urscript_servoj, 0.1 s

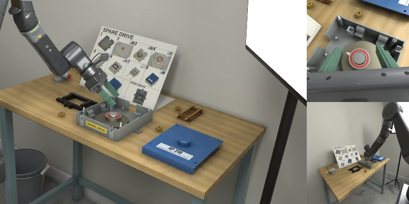R joints 9 39 104 -84 34 -56, 590 -220 111, 35 -62 -71, -87 -49 0, 74. Torso joints 467. Base. Camera -500 -1038 716, 79 46 -41, 54 -84 9
servoj([0.1637, 0.6881, 1.8219, -1.4643, 0.5904, -0.9754])
rq_move(83)
set_torso([0.467])
set_base([0.000, 0.000, 0.0000])

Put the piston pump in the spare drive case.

servoj([0.1627, 0.6902, 1.8202, -1.4640, 0.5919, -0.9754])
set_base([0.010, 0.003, 0.0000])
